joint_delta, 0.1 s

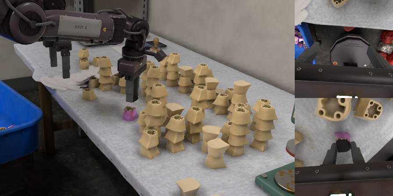R joints 34 -12 -14 47 12 -82 57, 590 -58 80, 0 0 -100, -78 -63 0, 31. L joints -2 -5 -8 103 -25 -102 32, 425 125 133, 0 0 -100, 0 -100 0, 110. Torso joints 750. Camera 80 -965 527, 49 78 -40, 86 -51 4

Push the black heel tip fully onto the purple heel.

R500498501490500509501469
